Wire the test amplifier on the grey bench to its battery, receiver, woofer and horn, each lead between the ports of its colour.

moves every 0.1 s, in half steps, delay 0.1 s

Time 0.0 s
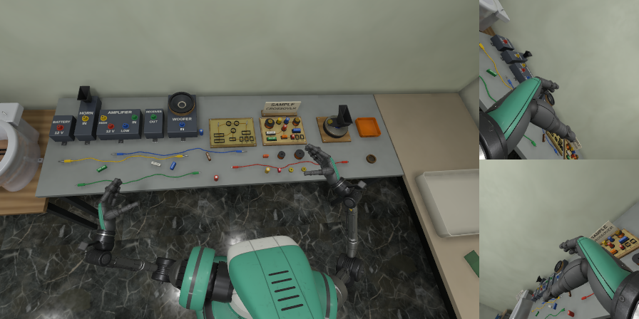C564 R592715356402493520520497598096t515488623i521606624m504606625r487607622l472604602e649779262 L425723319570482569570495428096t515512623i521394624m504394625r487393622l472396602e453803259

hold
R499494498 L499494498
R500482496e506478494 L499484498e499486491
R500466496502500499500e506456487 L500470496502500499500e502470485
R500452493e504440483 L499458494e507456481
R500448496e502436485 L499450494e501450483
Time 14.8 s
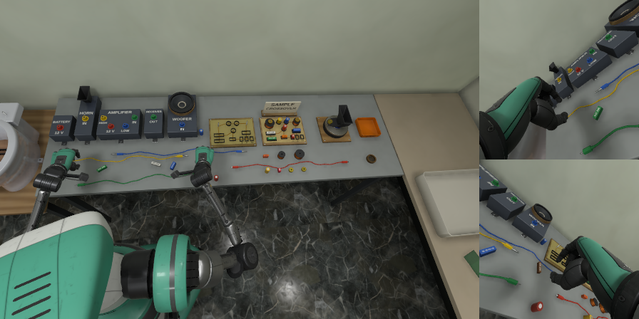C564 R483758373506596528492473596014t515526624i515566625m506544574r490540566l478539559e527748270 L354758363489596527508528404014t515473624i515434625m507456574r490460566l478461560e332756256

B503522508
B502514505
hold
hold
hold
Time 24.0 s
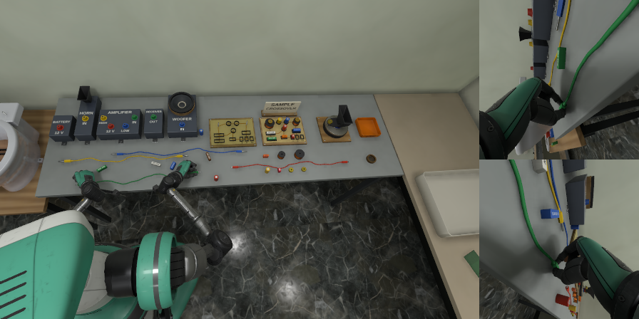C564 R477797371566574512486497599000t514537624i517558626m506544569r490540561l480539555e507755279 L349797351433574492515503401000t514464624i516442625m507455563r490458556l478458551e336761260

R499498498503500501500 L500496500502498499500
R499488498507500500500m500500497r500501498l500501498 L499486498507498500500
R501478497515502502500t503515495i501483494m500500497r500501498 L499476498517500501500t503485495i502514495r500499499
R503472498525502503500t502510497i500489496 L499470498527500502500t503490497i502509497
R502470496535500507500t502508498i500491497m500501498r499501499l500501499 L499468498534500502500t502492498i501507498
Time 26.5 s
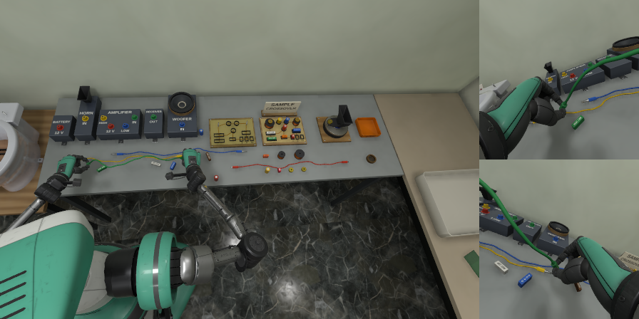C564 R465769378465588532501466594000t514537625i516558626m506545563r490543556l478542551e536728273 L363770365527588539523534409000t514464624i516442626m507455563r489457556l478458551e309744251

R461490510478496533500t503518494i503483494 L541490524484506463500t502486495i503514494
R453492508476498534500t502515495i502485495r499501499 L547490523486506462500t502488496i502512495
R446492508477498535500t502513495i502487495l500500499 L555492525487504463500t502486495i502514495
R439492507479500534500t501509497i501491497 L562494525487502463500t502488496i501512496
R433492506479502531500 L570494525487500463500t501490497i501510497r500499500
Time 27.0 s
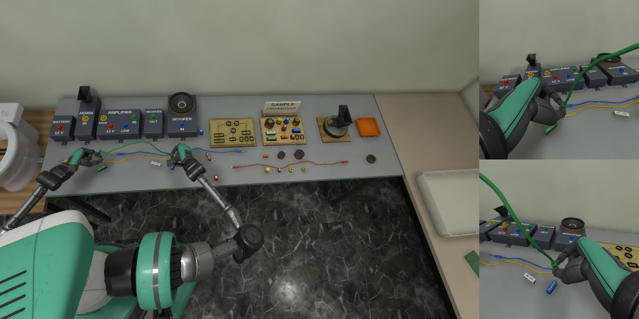C564 R450767380437577512505489599000t514537624i516558626m506545563r490543556l478542551e531730282 L379767372559577525526511404000t514463624i516442626m507455563r489457556l478458551e315747262

R439494505482502528500l501500500 L562494520488500470500t501492497i501509497
R455496504487500520500r500500501 L544496515491500477500t501493498i501508498
R475496501493500511500 L524496509496500486500i501508497
R490498499 L511498503
hold
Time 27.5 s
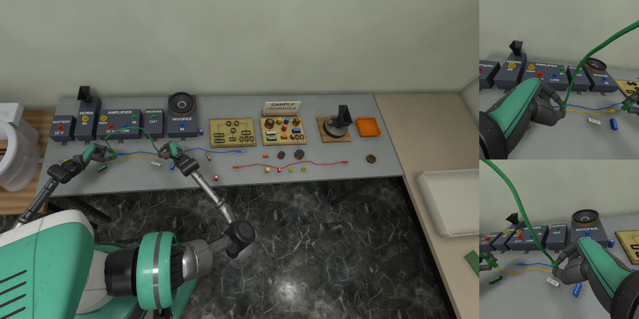C564 R440765380426567505507500600000t514536624i516558626m506545563r490543556l478542551e526735286 L390765375572567520527500404001t514464624i516442625m507455563r490457556l478458551e321750267

hold
hold
hold
hold
hold
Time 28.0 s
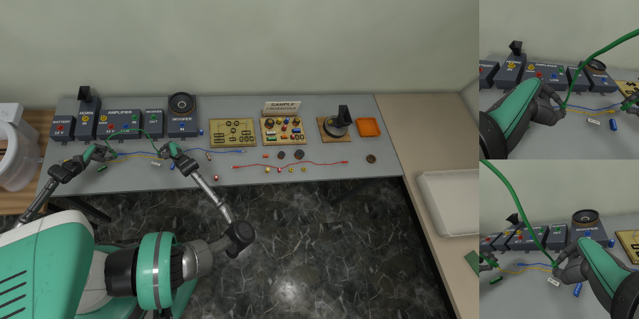C564 R440765380426567505507500600000t514536624i516558626m506545563r490543556l478542551e526735286 L390765375572567520527500404001t514464624i516442625m507455563r490457556l478458551e321750267

hold
B504501500
B511501500
B520500501
B529500501
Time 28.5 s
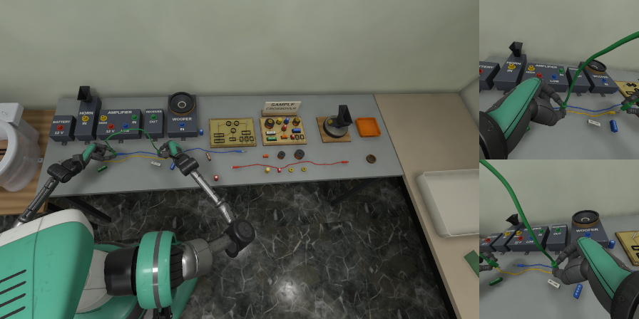C564 R439765383426567506507499600000t514536624i516558626m506545563r490543556l478542551e525735289 L389765378571567521527501404001t514464624i516442625m507455563r490457556l478458551e321750271

R500504507498500501500 B535500501
B538500501
B538500501
B537500501
B532500501
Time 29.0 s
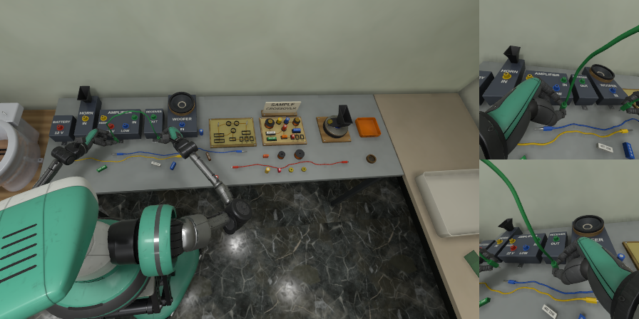C564 R437766401426567505507500600000t514536624i516558626m506545563r490543556l478542551e524735305 L387766396571567521528500404001t514464624i516442625m507455563r490457556l478458551e319750286

B525500501
B516500500
B507500500
hold
L500496493
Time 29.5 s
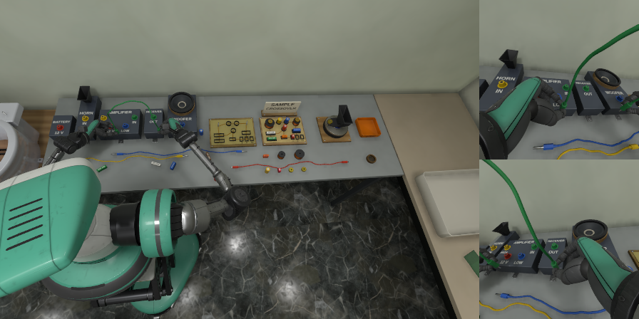C564 R435766411426567504506500600000t514536624i516558626m506545563r490543556l478542551e522735316 L385766406571567521528500404001t514464624i516442625m507455563r490457556l478458551e318750297

hold
hold
Lt502491497i501507498
hold
hold
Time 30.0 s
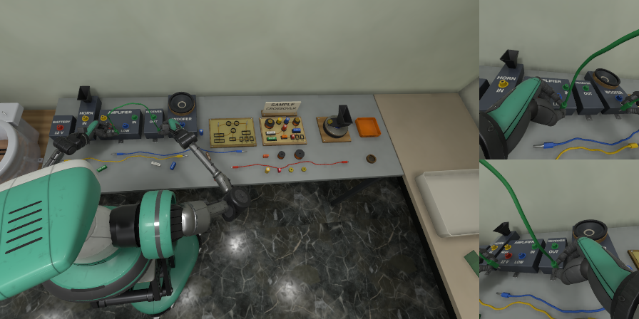C564 R435766411426567505506500600000t514536624i516558626m506545563r490543556l478542551e522735316 L385766405571567521528500404001t514464624i516442625m507455563r490457556l478458551e318750296

hold
hold
hold
hold
hold
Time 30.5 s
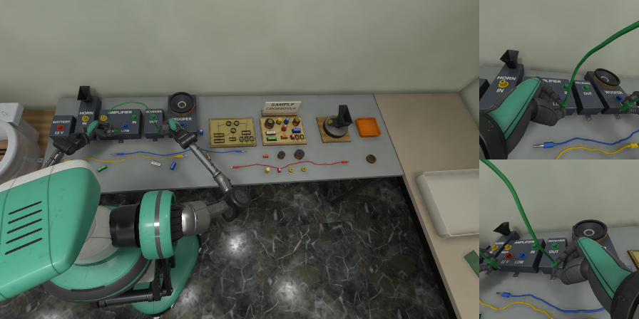C564 R435765410426567505506500600000t514536624i516558626m506545563r490543556l478542551e522735316 L385765405571567521528500404000t515463624i516441626m507455563r490457556l478458551e318750297

R492500514 L505500516
R482502532 L512502535501500502500
R471504560499500498500 L523504564500500504500
R462506580 L529508585500500504500
R459506589501502497500i502490497 L531506596500500504500i502510497
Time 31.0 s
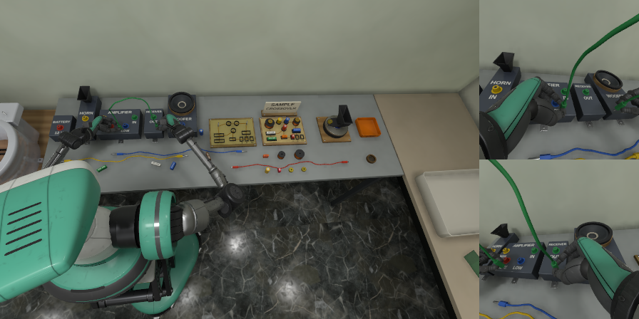C564 R430766421426567504506501600000t514536624i516558626m506545563r490543556l478542551e514739325 L390766416570568521527501404000t515463624i516441626m507455563r490457556l478458551e325750307

R459508586501502497500t502512496i502488496 L529508593500500504500t501490497i502511496
R467506572t502514496i503486495 L524508577502500503500t501488496i502513495
R477508559t502516495i503484494r500500499 L514508562502498503500t501486496i502514495
R489510547t502517494i503483493 L505510546t502484494i503515494
R494512536t502519493i502481492 L499510536t502483494i503517494
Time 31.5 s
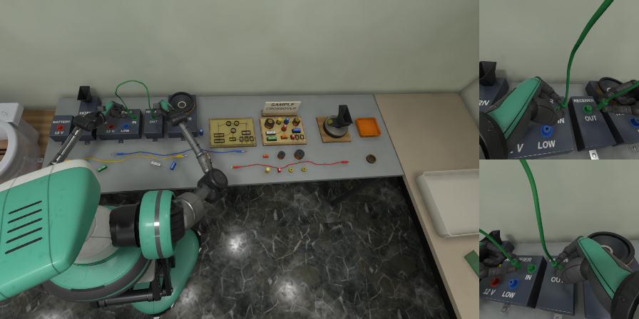C564 R423768438427568504506501600000t514537624i517558626m506545563r490543556l478542551e500739336 L395768434568570521527503404000t514463624i516442625m507455563r490457556l478458551e335747320

R496508521t503518493 L498508520t502486495i502515495
L498504508t501492497i501509497
Lt501493498i501508498
Lt501493498
hold
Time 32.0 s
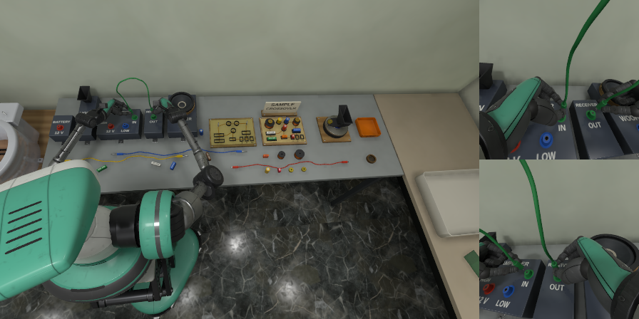C564 R422770442427568505507500600000t514537624i516557625m506545563r490543556l478542551e496739339 L394770438568570522528503404000t514464624i516442626m507455563r490457556l478458551e337745324

Li501508497
R503500501
L502498499
hold
hold
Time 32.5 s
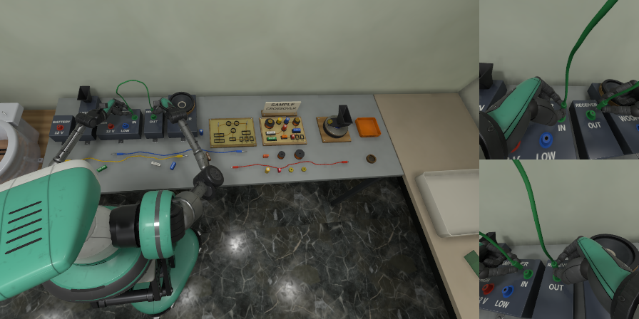C564 R423770442427568505507500600000t514537624i516557625m506545563r490543556l478542551e496739339 L394770438568570522528503404000t514464624i516442626m507455563r490457556l478458551e338745324

hold
R498504497 L500504500
R495510496 L499510498
R495514496 L499514498
R496512498 L500512500
R499512498 L500510500
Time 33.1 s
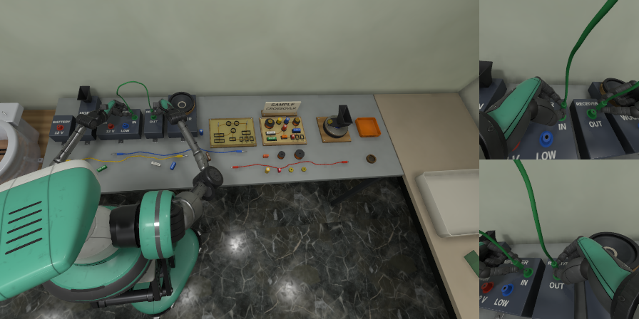C564 R422772441427568505507500600000t514537624i516557625m506545563r490543556l478542551e496739339 L394772438568570522528503404000t514464624i516442626m507455563r490457556l478458551e338745324

R500512500 L502510499
R500512500499500498500 L502512499499500503500
R498510501497500495500 L503512501498500504500
R498510501496500493500 L501510502495500508500
R498512501494500494500 L503510501494500509500
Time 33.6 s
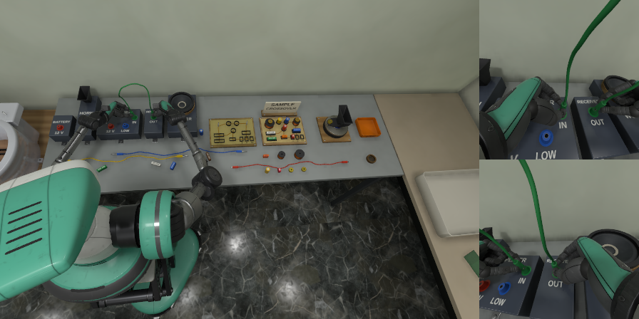C564 R422775441428570504507502600000t514537624i516557625m506545563r490543556l478542551e494739339 L395775438566572521528503404000t515464624i516442625m507455563r490457556l478458551e339745324

R498510501 L503508501t501491497
R498508501498500497500 L501508502t501489497i502510497
Lt501487496i502511496
Lt501486495i502513495
Lt501485494i502515494
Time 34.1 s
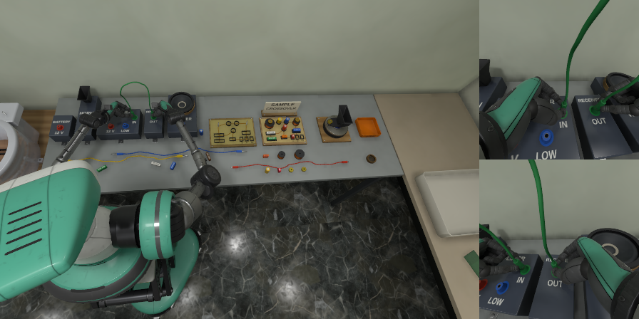C564 R422776441430571503507503600000t515537624i516557625m506545563r490543556l478542551e493739340 L395776438564574520528502404000t515463624i516442626m507455563r490457556l478458551e340744325

Lt502483493i503517493
Lt501483494
Rt504521492i504480492 L500504500498500501500t501481493i503519493
R500506500496500498500t503523491i504478491 L503506501498500504500t502480492i503521491
R498508501495500496500i502477490 L503508501495500508500t502479491
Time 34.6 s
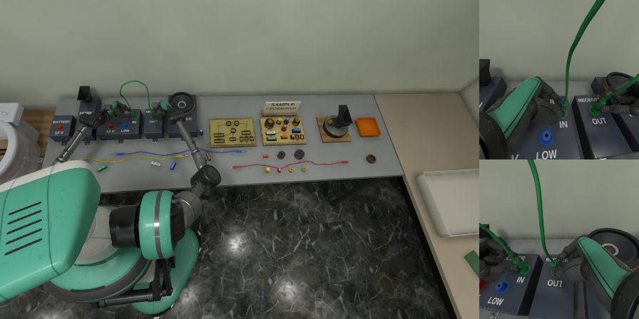C564 R422776441430572502507504600000t515538624i521557626m506545563r490543556l478542551e493739340 L395776438563575519528501404000t515462624i517443626m507455563r490457556l478458551e340744326

R497512502497500495500i499477489 L504514500i503522490
R496522500t504523491 L504520502498500504500i499522490
R497528499 L506526501t503481492
R497534499 L506534501
R494538499 L504540500
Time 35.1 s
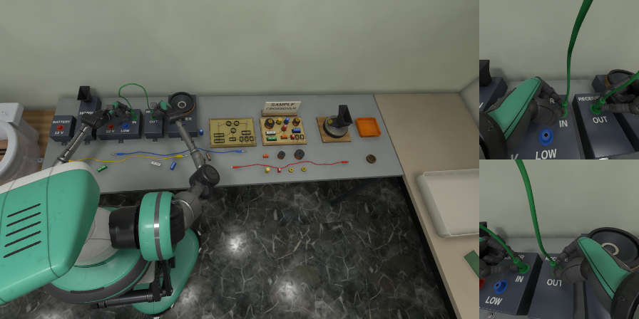C564 R422778441431573502508504600000t516538624i518557625m506545563r490543556l478542551e492739341 L395778438561577519528502404000t513461623i516443625m507455563r490457556l478458551e341744326

R493538497i503478490 L504538500
L506538499
hold
hold
L507536500
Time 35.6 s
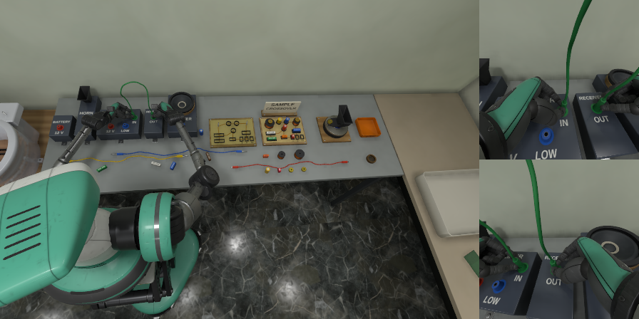C564 R422778441431572503508503600000t518538624i516557625m506545563r490543556l478542551e492739341 L395778438562576520528503404000t515461623i516443625m507455563r490457556l478458551e341744326

hold
hold
R492528498 L507528500
R492522498 L507522500
R493514500 L508514502
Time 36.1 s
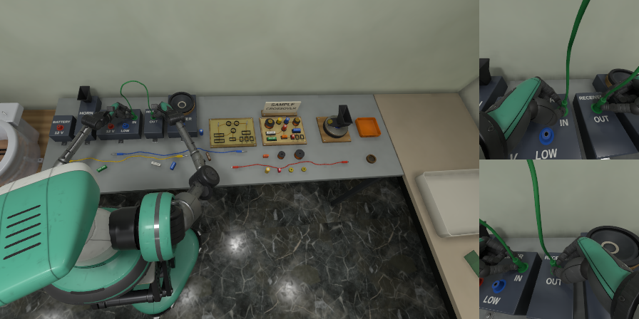C564 R422778441431572503508504600000t518538624i516557625m506545563r490543556l478542551e492739341 L395778438561577519528502404000t515461623i516443625m507455563r490457556l478458551e341744326

R493506500 L507506500
R492500498 L507500500
R492496498e503492505 L506496501
L507494500
hold
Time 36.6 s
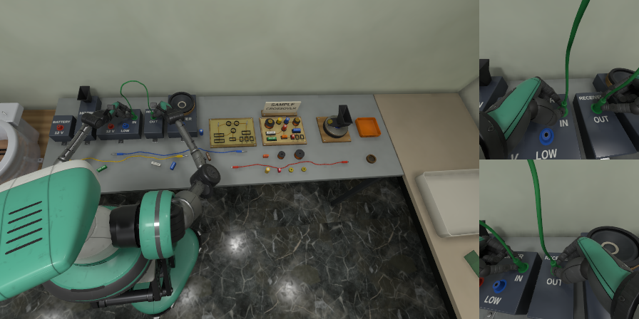C564 R422778441432573501508505600000t516538624i516557625m506545563r490543556l478542551e493739341 L395777438561577518528500404000t513461623i516443626m507455563r490457556l478458551e341744326

R494498499 L506496499
hold
Rt502517493i503483493 Lt504485495i503517493
Rt501506498i501494498 L506498499t501495498i501506498
R493500497t500499500i500501500 Lt500501500i500499500
Rt500499500i500501500 L504500500t500501500i500499500
R496500498t500498500i500501500 Lt500502500i500499500
R507498496t501498500i500501500 L492496495t501502500i500499500e486496499
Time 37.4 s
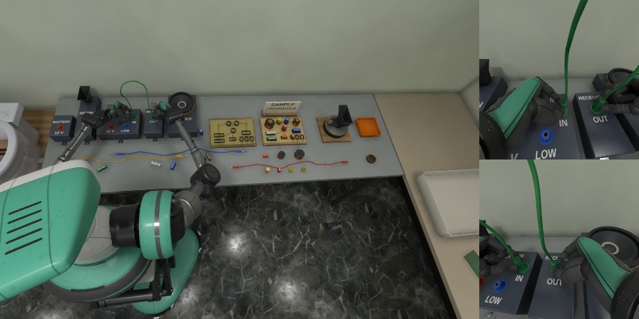C564 R421778441432573501508505600001t515536624i516560626m506545563r490543556l478542551e493738341 L395777438561577518528500404000t512462623i516440626m507455563r490457556l478458551e341744326

R522494494t500493500i499505499m500500502r500499501l500499501 L479492489t501507500i499495499m500500502r500501501l500501501e474498492
R534492491t500491500i499509499m500501504r500499502l500499503 L467488485t502509501i500493499m500499504r500501502l501503503
R539490488i499506500m500500505r500498506l500498506 L464490480m500501505r500502506l501503504
R538488479m500498507r500499504 L468490471i500497500m499502508r500501504l501501505
R533486466r500499507l500499503 L476488458m499502505r500501507l500500504
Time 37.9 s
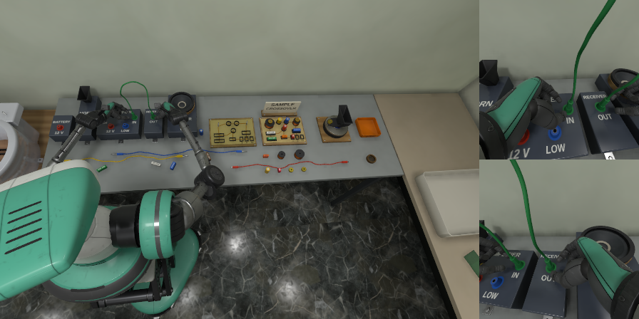C564 R427776439432573501508505600014t515528624i515567625m506546567r490542559l478540553e498738339 L390775435561577518528500404012t514471624i515433625m507454566r490458558l478460553e335744323

R526484439r500499505l501500502 L486484436t501501500m500501504r500501505
R524480417m500500502r500499503 L491480414m500500502l500500502
R527478403501498494500m500500502r500500502l501500502 L487478400500502504500m500500502
R531478406503498489500i500499500m500500502r500500501 L479476400500502512500m500500502r500500501l501500502
R534478422506498480500l500500502 L464478414502502522500
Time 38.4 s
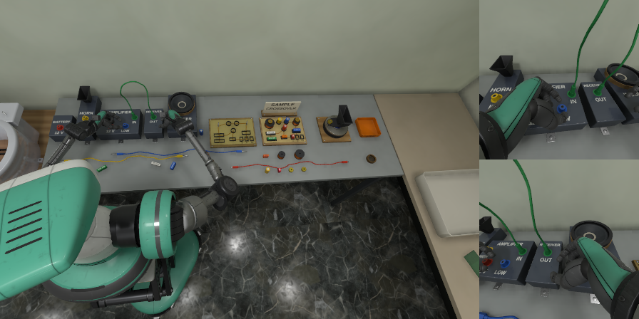C564 R436771421434575502508504600014t515527624i515568626m506543573r490540566l479539558e517737324 L385771415559578518528502404013t515472624i515432625m506457573r490460565l478461558e321749306

R536482440511496472500m500501501 L448482431503502528500
R537486461514496466500 L439488451504504533500
R534490472514496466500 L439490462502504534500e449466475
R532490480512496467500 L438492472503504536500
R531492486511496465500 L440492476505502535500
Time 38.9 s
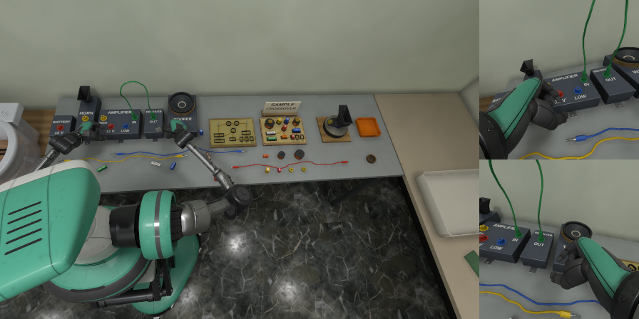C564 R446768409455589510505492600014t515527624i515567626m506544574r490540566l478539560e526730317 L370768400537591520524512404013t515472624i515433625m507457574r490460566l479461559e308742297

R530494488513496464500 L441494477504502533500
R530494488514496466500 L441494477504502533500
R529494487514496466500 L440496478503502536500
R529494487514496466500 L441494477503502536500
R528496488514496466500e511484498 L442494479504502533500
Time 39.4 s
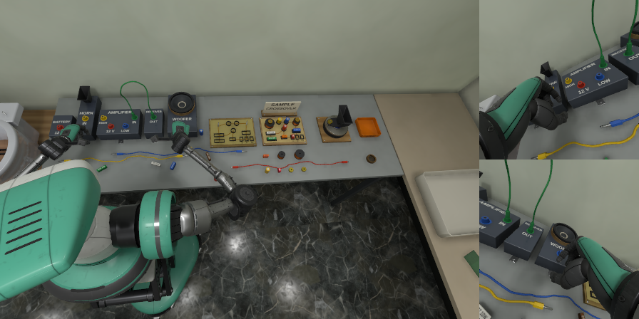C564 R455766406484597520497479598014t515527624i515567626m506544574r490540566l478539560e528727316 L354766395509597524517522404013t515472624i515433625m507457574r490460566l479461559e301735291

R526496489512498467500 L445496480504502530500
R523496491510498475500 L457498484503502524500
R515498493507498484500 L472496489501502516500
R508500498 L487498494
L494500499499500503500
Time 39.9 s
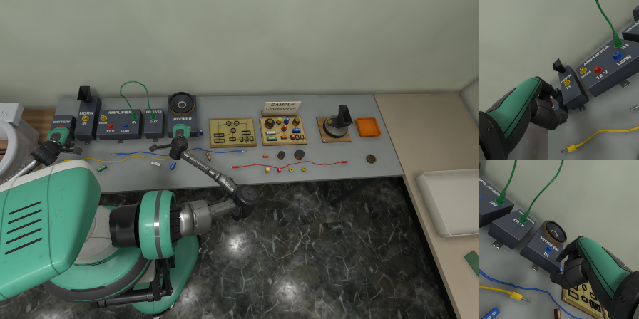C564 R461766404505596529490472595014t515527624i515567626m506544574r490540566l478539560e530724315 L342766391489596526510527404013t515472624i515433625m507457574r490460566l479461559e296729287

hold
hold
B500501500
B500508500
B501522499
R494498499499500498500 B501535499
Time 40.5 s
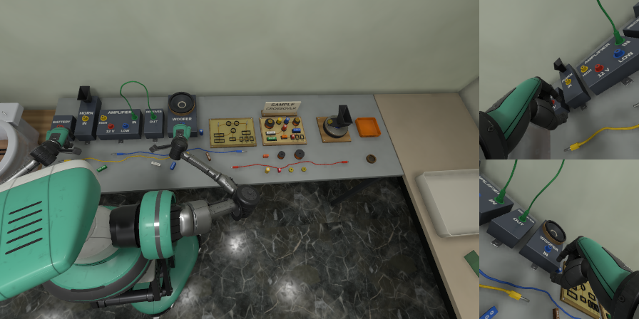C564 R461766404505596529490472595014t515527624i515567626m506544574r490540566l478539560e529724315 L341766391488596526510527404013t515472624i515433625m507457574r490460566l479461559e295729287

B501542499
B501540499
B501530499
B500514499
hold
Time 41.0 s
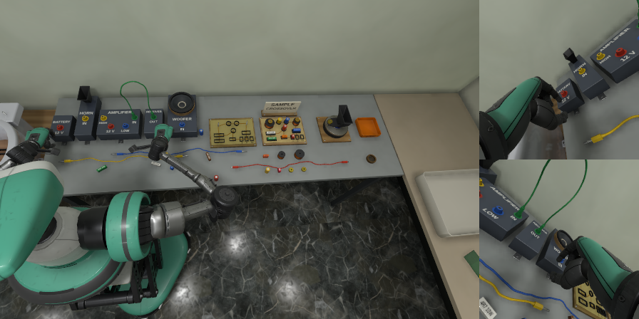C564 R440765402506596528490473596014t515527624i515567626m506544574r490540566l478539560e511724313 L321766389489596526510527404013t515472624i515433625m507457574r490460566l479461559e277729286

hold
L507496500501500502500
hold
hold
hold
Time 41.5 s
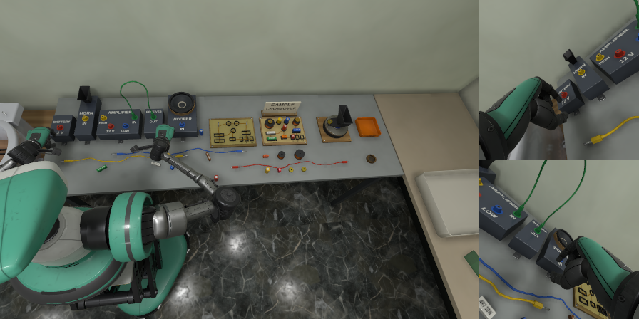C564 R442766402505596528490473596014t515527624i515567626m506544574r490540566l478539560e511724313 L323765390488596526510528404013t515472624i515433625m507457574r490460566l479461559e277729286

hold
hold
hold
hold
R502504499500500496500t500501500i501498500 L499506498498500504500
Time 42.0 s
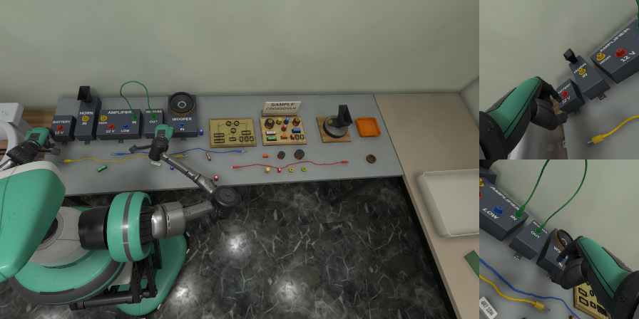C564 R442766402506596528490473596014t515527624i515567626m506544574r490540566l478539560e510724313 L323766390488596526510528404013t515472624i515433625m507457574r490460566l479461559e276729286

R509512495498502489500t500507498i501492498r500500499l500500499 L502512496496498509500
R516524492495504480500t500502500i500497500r500500499l501500500 L506524491492496517500
R521532489493506474500t500505499i500495499 L512532488487496525500
R523538488491506470500t501511497i502489497m500500497r500500498l500500498 L510538486485496528500
R526540489491506466500t499500500i500499500m500500501r500500501l500500501 L510542486484494531500
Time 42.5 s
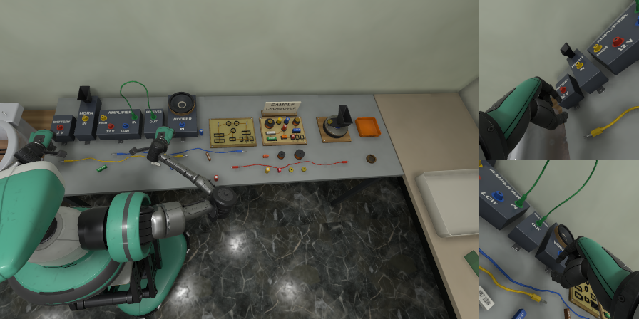C564 R446771400521595524489478597006t516531624i516561625m506544574r490540565l479539559e508727315 L323771387475595519508522403013t515472624i515433625m507457574r490460566l479461559e281735290

R526540489491506466500t499496501i499505501m500500501r500500501l500500501 L509542485484494531500
R528542488491506466500t499493502 L511542484484494531500
R528542488491506466500 L510542486484494531500
R527542486491506466500 L512544485484496531500
R527540486492506468500 L510542486485496528500
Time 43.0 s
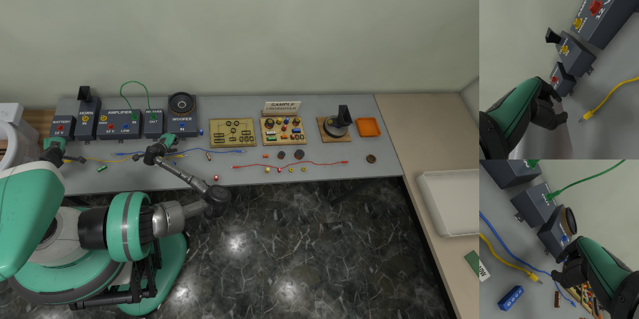C564 R454781397549586514490490599009t515530624i515563625m507544574r490540566l479539560e503733317 L325782383449586505509511401013t515472624i515433625m507457574r490460566l479461559e290743297

R525538487493506469500 L510540486486496527500
R518528491493504476500 L507530489489496521500
R513518494495502484500 L505518492492498514500
R506508499 L502508496495498508500
hold
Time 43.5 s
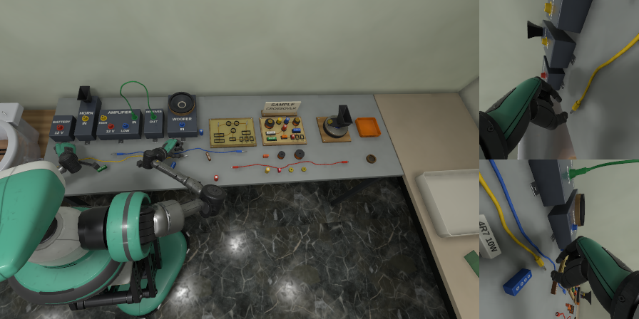C564 R460789394566574507492497600009t515530624i515563625m507544574r490540566l479539560e499737319 L326789380434575495510503401013t515472624i515433625m507457574r490460566l479461559e297747301

hold
hold
R504510500500502500500 L498508501
R510520501 L497518502
R513526502 L497526502
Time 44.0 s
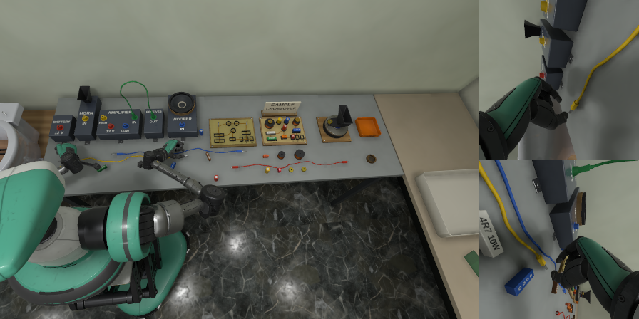C564 R460790394567574507493497600009t515530624i515563625m507544574r490540566l479539560e499737318 L326790380433574495511502401013t515472624i515433625m507457574r490460566l479461559e297747301

R511528503 L498528501500498500500
R507528500 L498528501
R503524501e495502503 L500524500e501500502
R500520500 L500520500
R498516501 L500516500
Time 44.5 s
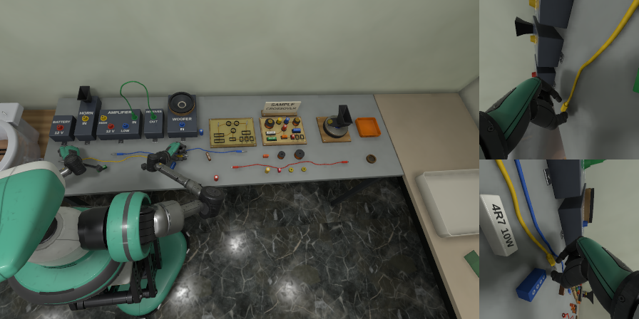C564 R462797394567574507493497600009t514530624i515563625m507544574r490540566l479539560e499738318 L326797381433574494511502401013t515472624i515433625m507457574r490460566l479461559e298748301

R499512498 L499512498
L499508498t502501501
Rt503500501 Lt502497500i501506499r500500499
R500510500 Lt503489498i502513497m500500497r500500497l500500498
R499508498t504498501i500502501 Lt503486496i502517495m500500498r500500498
